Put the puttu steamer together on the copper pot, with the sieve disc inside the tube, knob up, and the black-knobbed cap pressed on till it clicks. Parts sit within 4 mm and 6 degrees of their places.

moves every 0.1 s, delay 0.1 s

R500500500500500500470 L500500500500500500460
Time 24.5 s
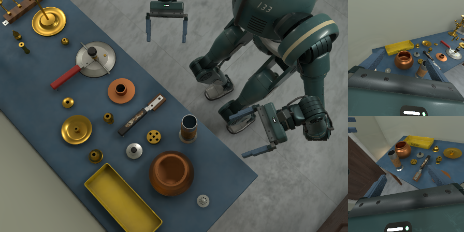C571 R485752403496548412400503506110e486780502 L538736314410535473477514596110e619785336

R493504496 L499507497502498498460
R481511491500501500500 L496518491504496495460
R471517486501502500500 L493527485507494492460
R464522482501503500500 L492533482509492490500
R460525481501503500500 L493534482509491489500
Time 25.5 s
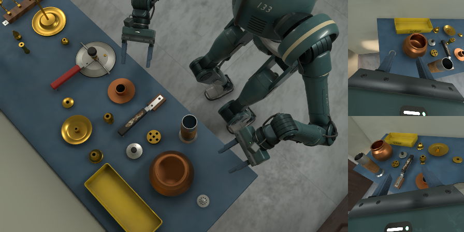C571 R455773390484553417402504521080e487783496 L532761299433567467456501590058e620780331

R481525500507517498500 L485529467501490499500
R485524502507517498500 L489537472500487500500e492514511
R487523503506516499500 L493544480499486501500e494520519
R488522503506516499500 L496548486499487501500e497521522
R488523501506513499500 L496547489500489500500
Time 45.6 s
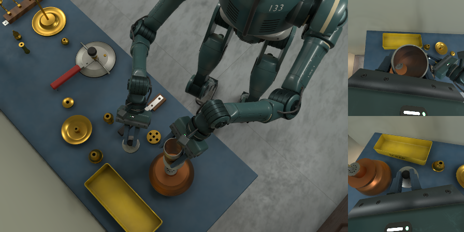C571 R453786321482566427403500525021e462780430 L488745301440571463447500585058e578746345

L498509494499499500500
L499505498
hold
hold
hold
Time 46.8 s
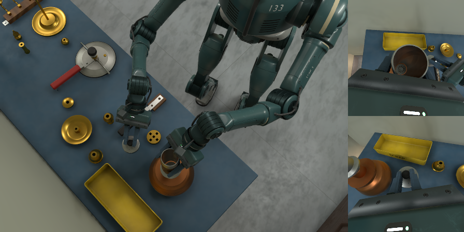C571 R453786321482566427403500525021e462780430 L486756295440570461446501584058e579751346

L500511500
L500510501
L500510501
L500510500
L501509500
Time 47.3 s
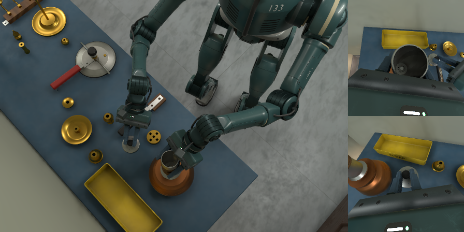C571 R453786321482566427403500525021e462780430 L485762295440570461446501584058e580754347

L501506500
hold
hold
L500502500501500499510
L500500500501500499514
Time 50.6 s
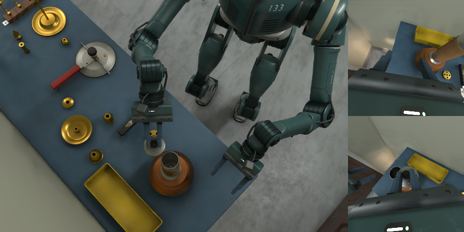C571 R478735307502566425400500498021e466751400 L531764284449566445426500568072e615769344

R525507482
R522508483
R515509489
R508511495
R503511498e504509501
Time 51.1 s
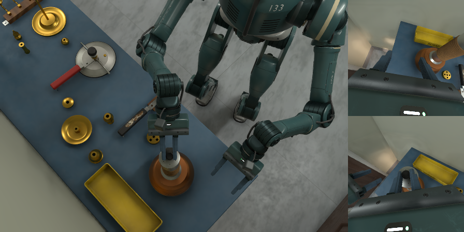C571 R489740299502566425400500498021e473751395 L531764284449566445426500568072e615769344

R500509499
R500508500
R500507501
R500504500
hold
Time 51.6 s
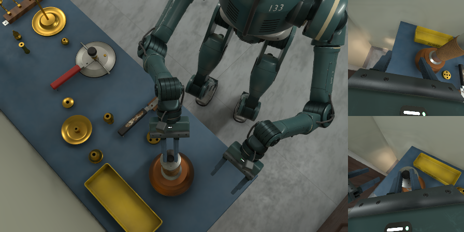C571 R490745298502566425400500498021e474754396 L531764284449566445427500568072e615769344

hold
R500503500501500500500
R500507500
R500510501502500500500
R500513501503500500500
R500517500504500500500
R500519500505500500500
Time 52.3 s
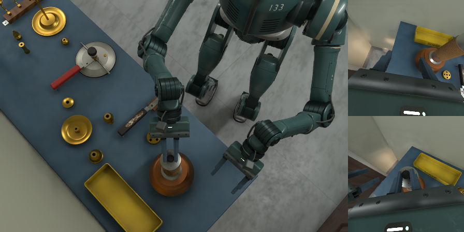C571 R490745299502565424400500498021e473755397 L532764284449566444426500568072e615769344

R500519500
hold
hold
R500509500503500500510
R500502500502500500514
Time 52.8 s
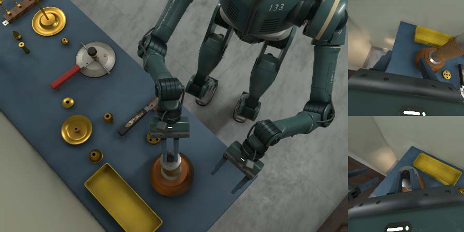C571 R490746299502566425400500498021e473755397 L532764284449566444426500568072e615769344

R500500500501500500500
hold
hold
hold
hold
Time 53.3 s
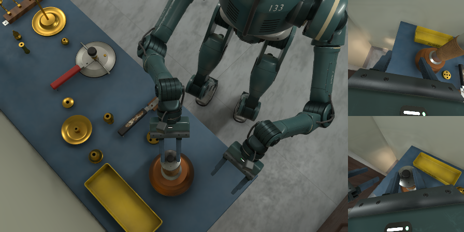C571 R490746299502566425400500498035e473755397 L531764284449566445426500568072e615769344

hold
R498486507500500500535 L500500500
R495474515500499500500
R486474528501497500500e486495508
R477482538501495500500e479502516
R474490539502495500500e477505520
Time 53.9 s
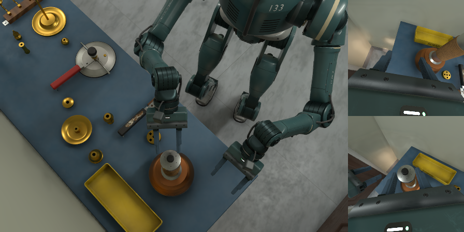C571 R487737305503567425400500496053e470752398 L532764284449566445427500568072e615769344

R475494536502495500500
R480496529501496500500
R486498521501497500500
R493499511
R498500503
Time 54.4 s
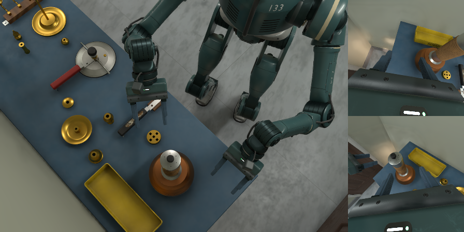C571 R475733323509568427401500488070e459754408 L531764284449566445427500568072e615769344

hold
hold
hold
hold
hold
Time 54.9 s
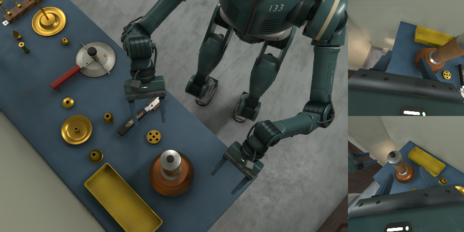C571 R475733324509568427401500487070e459754408 L531764284449566445426500568072e615769344

hold
hold
hold
hold
hold
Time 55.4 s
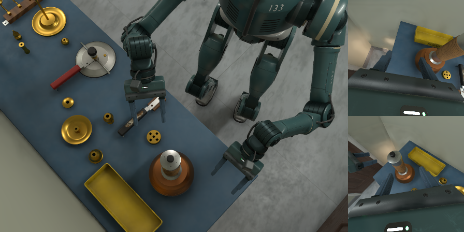C571 R475733324509568427401500487070e459754408 L531764284449566445426500568072e615769344

done
